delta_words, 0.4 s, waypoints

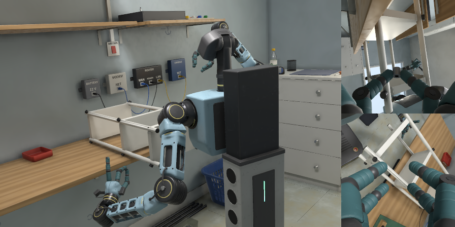R 127 146 1551, -53 75 -40, -84 -53 13, 29, tips 18 -22 131, 19 23 131, -19 22 131, -19 -23 131. L -254 542 1290, 23 -48 85, -26 -87 -42, 112, tips 19 92 115, 19 -92 115, -19 -14 131, -19 10 131. Base. Camera 1346, -2 23 97, 100 8 0

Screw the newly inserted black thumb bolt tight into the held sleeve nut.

R down 51 tipaway 0 open 1t500499500i500500500m500500500r500500500 L down 52i500500500m500512495r500487494 B500500500
